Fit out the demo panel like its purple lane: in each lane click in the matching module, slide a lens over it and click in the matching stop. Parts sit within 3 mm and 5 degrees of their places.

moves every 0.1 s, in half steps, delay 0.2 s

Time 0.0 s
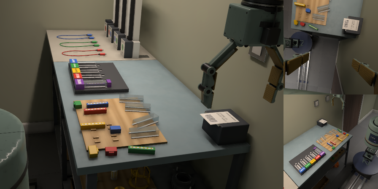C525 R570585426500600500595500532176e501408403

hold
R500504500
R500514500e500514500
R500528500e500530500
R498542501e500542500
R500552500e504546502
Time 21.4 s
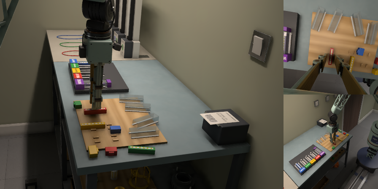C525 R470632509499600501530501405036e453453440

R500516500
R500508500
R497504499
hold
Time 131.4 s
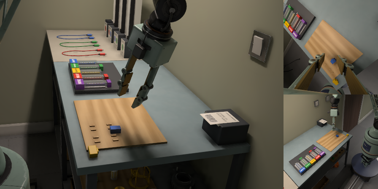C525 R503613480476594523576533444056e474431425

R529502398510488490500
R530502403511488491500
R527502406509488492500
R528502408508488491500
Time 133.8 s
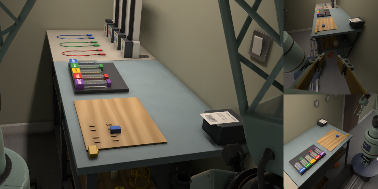C525 R535614354485572568599513508056e500452327

R531508388514488492500
R530508391512490493500
R529508394510492494500
R528508404509492495500
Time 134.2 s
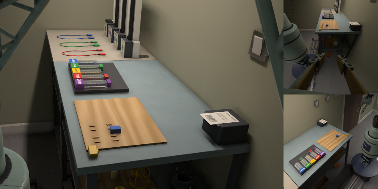C525 R541615331483565574598505518056e504465310

R524508417506494494500
R519506436504498495500
R513504454
R508504474500500500500
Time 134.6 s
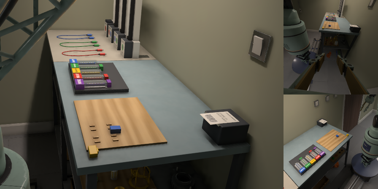C525 R546617312482561577597500523056e506475299

R504502491
hold
hold
hold
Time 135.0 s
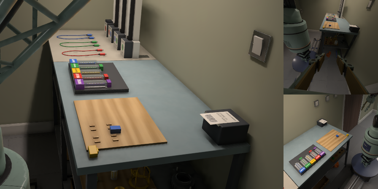C525 R547617308482560578597500523056e506477297

B502500500
B507502500
B513505500
B520507500
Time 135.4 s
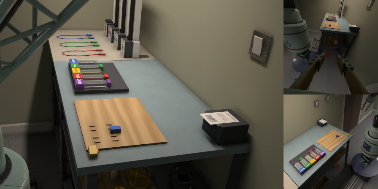C525 R547617308482561577597500523056e506477298

B527509500
B533511500
B539513500
B544515500
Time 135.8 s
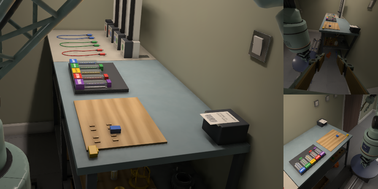C525 R544617317482561578597500523056e502477308

B549517500
R500500500 B553519500
B557520500
B561521500
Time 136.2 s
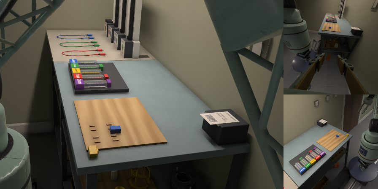C525 R538617337482561577597500523056e496477329

B564522500
B566523500
B569524500
B571524500
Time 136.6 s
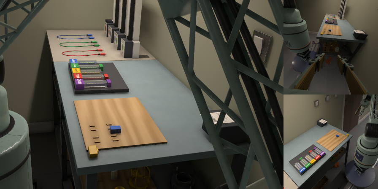C525 R529617363482561577597500523056e487477355

B571525500
B570525500
B570524500
B569524500
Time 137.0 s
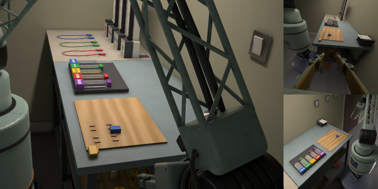C525 R519617393482561577597500523056e477477385

B568523500
B565522499
B562522500
B559521500
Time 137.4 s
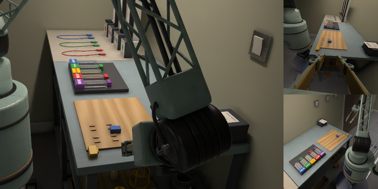C525 R510617422482561577597500523056e467477414

B556519500
B551517500
B546516500
B540514500
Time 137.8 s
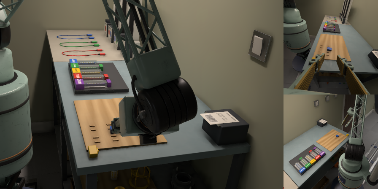C525 R501617447482561577597500523056e459477438

B535512500
B529510500
B523508500
B517506500
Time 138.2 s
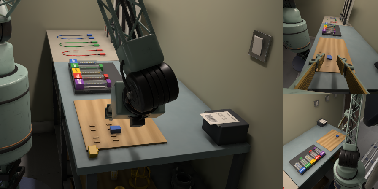C525 R496617463482561577597500523056e454477454

B510504500
hold
hold
hold
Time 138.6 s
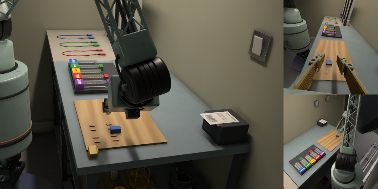C525 R494617470482561577597500523056e453477459

hold
R499502503
R496516509
R494532517
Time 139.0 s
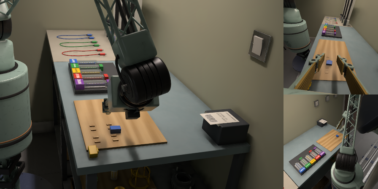C525 R494617469482561577597500523056e453477458

R493548520
R494554517
R495548512
R497534506
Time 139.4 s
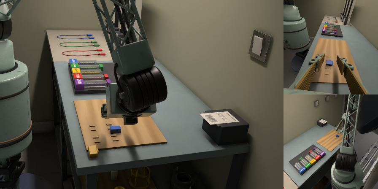C525 R492626473482560578597500523056e456481457

R498516501
R500506500
hold
hold
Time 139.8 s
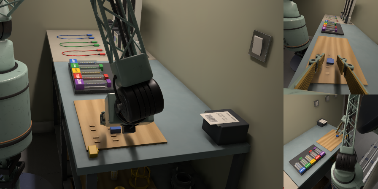C525 R492631474482560578597500523056e457484456

R502516499497500499500
R503530498497502499500
R503534498
R501526497
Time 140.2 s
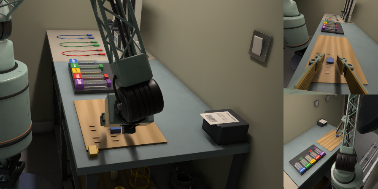C525 R492634474482561577597500522056e458485455

R500514500
R500506500
hold
R500500500500500500460
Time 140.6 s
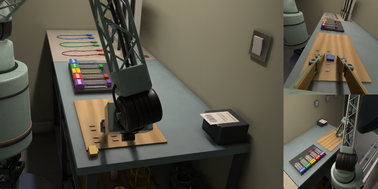C525 R493637474483561577598500522056e459488454

R500500500500500500460
R500500500500500500460
R500500500500500500460
R500500500500500500464
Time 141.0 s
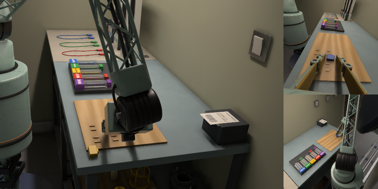C525 R493637474483561577598500522036e459488454

hold
hold
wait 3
R496490518498500501500
R493482536495502503500
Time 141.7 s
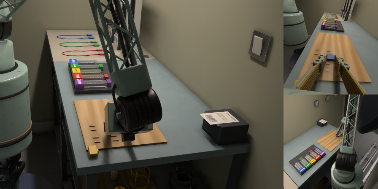C525 R493637474483561577598500522035e459488454

R489476562486508508500
R487474579480512514500
R483476592476514518500
R483478592472514520500
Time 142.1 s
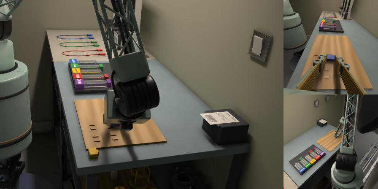C525 R491633485484566573598507516035e458477464

R485480591472514520500
R484480590473514522500
R485482587475516521500
R485482587474516519500
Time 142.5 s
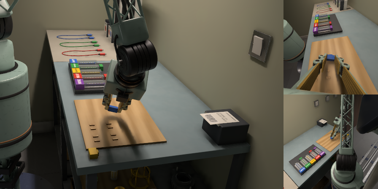C525 R487629505480577561597524502035e456461485

R485482587474516519500
R485484587475516521500
R486484584475516521500
R486484584475516521500
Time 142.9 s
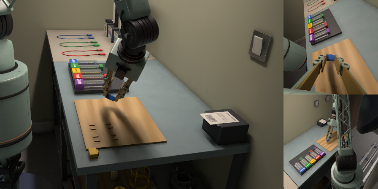C525 R484626523475585547592536484035e454451506

R484486585475516521500
R486486584475516521500
R486486584477518520500
R484486585477518520500
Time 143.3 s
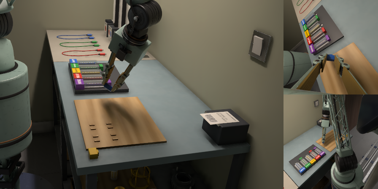C525 R481623541466588533583545465035e454445526

R484486585477518520500
R485486587477518520500
R484486585477516520500
R485488587478516522500
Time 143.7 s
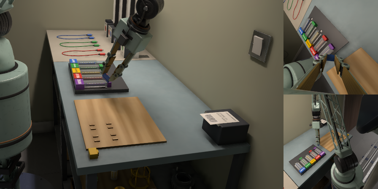C525 R478620559457588520570547446035e454444544

R483488588476518523500
R484488590476518523500
R482486591477518520500
R485486591479518519500
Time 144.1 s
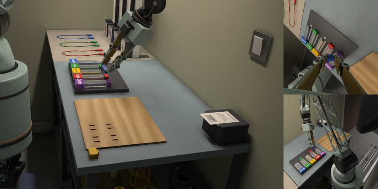C525 R475617578446584509556544430035e457447562

R485488582483516519500
R488490571488514516500
R490494552494510510500
R494496533
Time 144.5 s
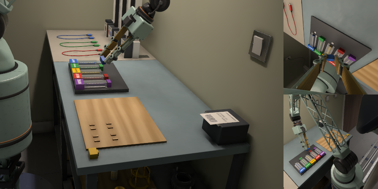C525 R472614596437578502544538418035e460452576

R499498514
R500500504
hold
hold
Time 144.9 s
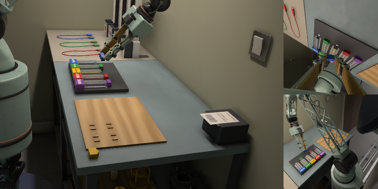C525 R471614600436576503541538417035e461452578

hold
B506502500
B513504500
B515505500
hold
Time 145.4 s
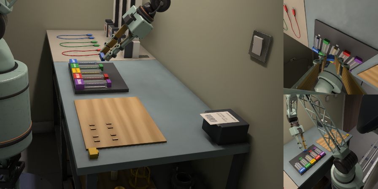C525 R471614601436576504541539417035e460452580

hold
hold
R500498500501502502500
hold
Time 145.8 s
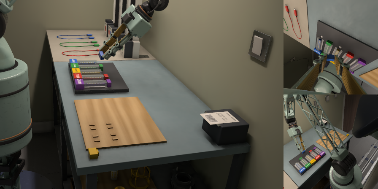C525 R470614605436577503542538417035e459452583

hold
R499502503
R497506520495502499500
R493514541489506497500
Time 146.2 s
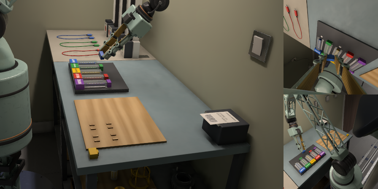C525 R470613605435576503541539417035e459453582

R488524564478508494500
R486530577473512493500
R485536587467514491500
R485540587469514490500
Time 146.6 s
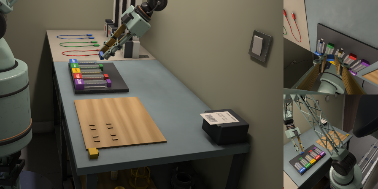C525 R468617614437578497538527412035e458455594

R485542580474514492500
R489540566480512493500
R494534542489508497500
R495528524
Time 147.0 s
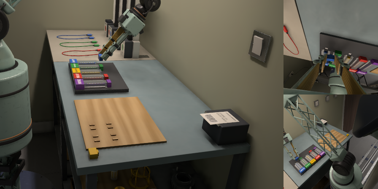C525 R465625632441579484531504405035e458463613

R498516508502504499500
hold
R502498499
hold
